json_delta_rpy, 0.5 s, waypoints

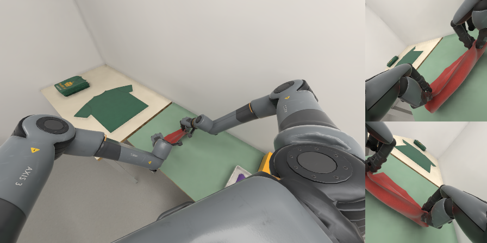R 555 -214 70, 10 2 -99, 94 33 10, 0, tips 15 38 123, 24 52 125, 6 51 124, -14 43 56. L 505 -37 71, 11 3 -99, -99 -10 -11, 0, tips 18 -37 123, 24 -50 125, 6 -42 122, -14 -43 56. Base. Camera 120 -28 739, 59 -23 -78, -36 -93 0

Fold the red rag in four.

{"right": {"position": {"x": -51.0, "y": -14.5, "z": -40.1}, "rotation": {"roll": 3.5, "pitch": -12.4, "yaw": -0.4}, "thumb": {"thumb_x": 6.0, "thumb_y": 30.6, "thumb_z": -14.4}, "index": {"index_x": -1.0, "index_y": -18.2, "index_z": -8.0}, "middle": {"middle_x": 0.0, "middle_y": -13.0, "middle_z": -7.6}, "ring": {"ring_x": 0.1, "ring_y": 0.0, "ring_z": -0.1}}, "left": {"position": {"x": -50.4, "y": -12.7, "z": -40.9}, "rotation": {"roll": 3.4, "pitch": -12.1, "yaw": -0.4}, "thumb": {"thumb_x": 2.5, "thumb_y": -27.7, "thumb_z": -12.9}, "index": {"index_x": -1.1, "index_y": 17.4, "index_z": -7.9}, "middle": {"middle_x": 0.0, "middle_y": 7.4, "middle_z": -5.6}, "ring": {"ring_x": 0.1, "ring_y": 0.1, "ring_z": 0.2}}}
